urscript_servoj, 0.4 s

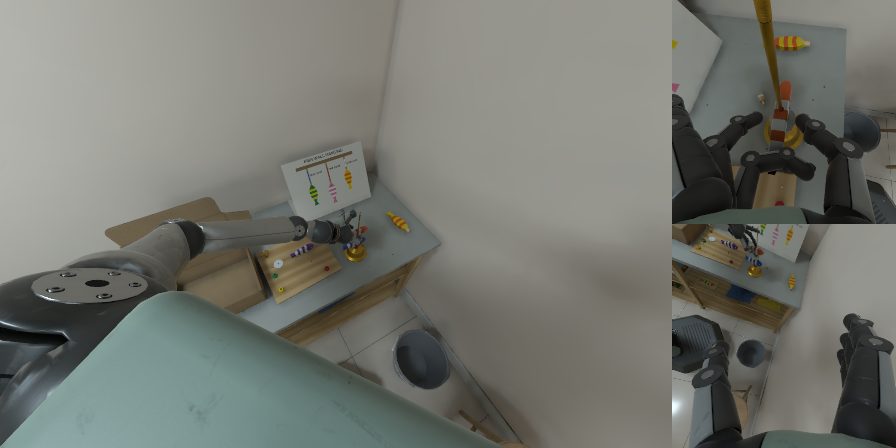R joints 64 116 -62 114 -45 44 126, 414 -467 549, 50 58 -65, 87 -35 35, 126, tips 0 -75 145, 23 74 147, 0 74 147, -23 74 147. L joints 37 45 -71 90 -12 -25 149, 635 159 166, 65 -33 -68, -52 -85 -8, 37, tips 0 23 145, 23 -104 128, 0 -32 146, -23 22 98. Torso joints 927. Base. Head 23 52. Camera 123 28 887, 57 24 -78, 39 -92 0
servoj([1.1182, 2.0313, -1.0814, 1.9890, -0.7924, 0.7677, 2.2009]) # right
rq_move(0) # right
set_thumb([0.000, -0.075, 0.145]) # right
set_index([0.023, 0.074, 0.147]) # right
set_middle([0.000, 0.074, 0.147]) # right
set_ring([-0.023, 0.074, 0.147]) # right
servoj([0.6541, 0.7792, -1.2428, 1.5651, -0.2114, -0.4422, 2.6067]) # left
rq_move(180) # left
set_thumb([0.000, 0.023, 0.145]) # left
set_index([0.023, -0.104, 0.128]) # left
set_middle([0.000, -0.032, 0.146]) # left
set_ring([-0.023, 0.022, 0.098]) # left
set_torso([0.927])
set_base([0.000, 0.000, 0.0000])
set_head([0.3986, 0.9006])

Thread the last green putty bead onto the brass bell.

servoj([1.1194, 2.0334, -1.0823, 1.9909, -0.7916, 0.7681, 2.2012]) # right
servoj([0.6322, 0.8635, -1.2228, 1.7003, -0.2312, -0.4892, 2.6314]) # left
rq_move(178) # left
set_middle([0.000, -0.033, 0.146]) # left
